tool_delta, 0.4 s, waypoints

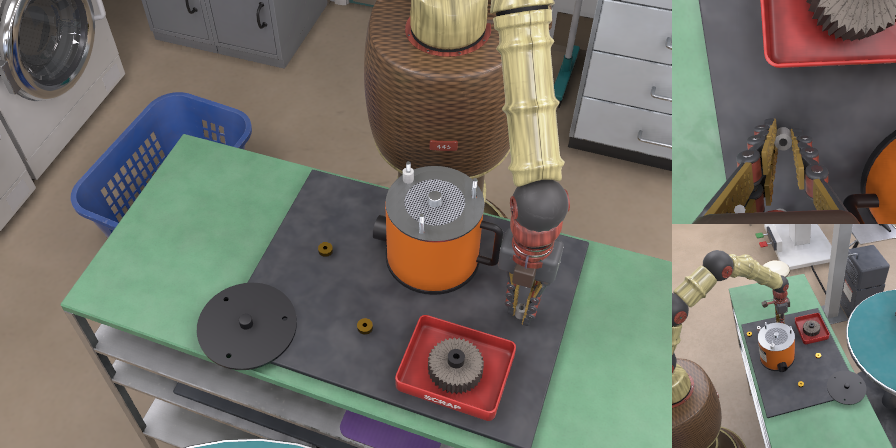R 238 1228 789, 1 100 0, -92 1 39, 16. Base. Camera 2124, -5 78 63, 100 7 0

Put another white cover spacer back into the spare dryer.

R499510360500500500484
